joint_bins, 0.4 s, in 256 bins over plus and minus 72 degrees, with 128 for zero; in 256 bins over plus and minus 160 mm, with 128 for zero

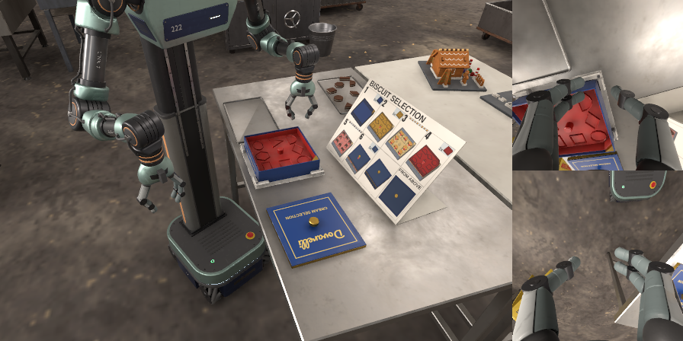R joints -1 27 112 29 -110 -79, 402 -341 153, 0 0 -100, 0 100 0, 50, tips 0 -34 145, 12 33 146, -12 33 146. L joints -23 24 125 24 -101 -119, 285 296 104, -3 -2 -100, 68 73 -4, 38, tips 0 28 146, 12 -27 146, -12 -27 146. Torso joints 905. Base. Camera 1084 -559 822, -60 47 -65, 64 77 -4

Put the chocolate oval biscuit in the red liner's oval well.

128 128 128 129 128 128 100 128 128 128 128 128 128 128 128 128 120 173 115 164 160 176 80 128 128 128 128 128 128 128 128 128 128 128 128 128
